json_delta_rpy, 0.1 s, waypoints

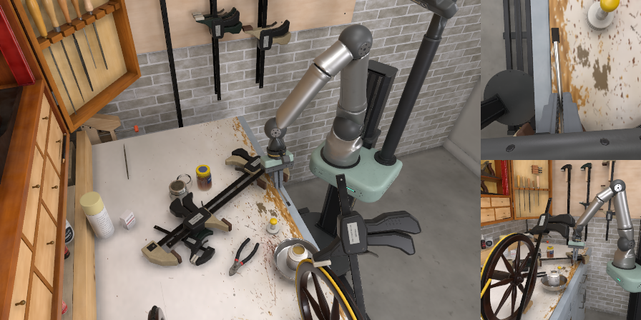R 383 -72 73, 14 24 -96, 89 -45 2, 5. Base. Camera 1116 402 1012, -54 -49 -69, -67 74 0

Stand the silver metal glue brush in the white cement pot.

{"arm": {"position": {"x": 28.1, "y": 49.0, "z": 39.7}, "rotation": {"roll": -9.0, "pitch": -0.1, "yaw": 12.1}, "grip": 0.00}, "base": {"forward": -0.1, "left": -0.1, "turn_left": 0.0}}
